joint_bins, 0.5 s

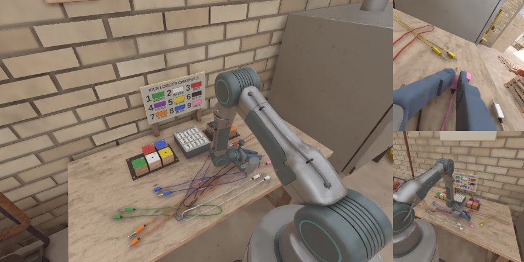R joints 6 64 111 -81 68 -13, 430 -274 36, -22 -90 -38, -97 18 12, 10. Torso joints 283. Base. Camera 45 324 760, 66 -40 -64, -54 -84 -3

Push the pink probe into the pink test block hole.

138 111 75 214 130 43 0 128 128 128 128
